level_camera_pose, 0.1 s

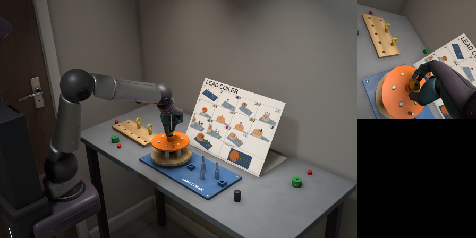R -73 794 1518, 0 100 -1, 25 1 97, 32, tips 15 23 124, 24 71 125, 6 70 125, -10 40 66, -21 39 59. Base. Camera 1733, -2 44 90, 100 5 0
R482698630500600499525501597032t500500500i500500500m500500500r500500500l500500500 B500500500

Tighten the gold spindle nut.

R482698629500600500466500594032
